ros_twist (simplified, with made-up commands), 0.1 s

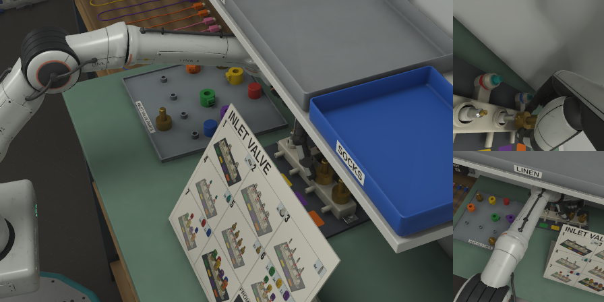R 822 -99 62, -10 -49 -86, 97 -24 2, 16, tips 20 40 176, 22 91 178, 10 63 90, -14 60 80, -31 59 72. Base. Camera 407 -1131 1130, 14 72 -68, 98 -22 -3

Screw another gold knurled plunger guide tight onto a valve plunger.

twist: {linear: {x: -0.002, y: -0.001, z: 0.003}, angular: {x: 0.19, y: -0.06, z: -1.19}}
gripper: {position: 0.001}
thumb: {thumb_x: 0.000, thumb_y: 0.000, thumb_z: 0.000}
index: {index_x: 0.000, index_y: 0.000, index_z: 0.000}
middle: {middle_x: 0.000, middle_y: 0.000, middle_z: 0.000}
ring: {ring_x: 0.000, ring_y: 0.000, ring_z: 0.000}
little: {little_x: 0.000, little_y: 0.000, little_z: 0.000}
cmd_vel: {linear: {x: 0.000, y: 0.000}, angular: {z: 0.00}}
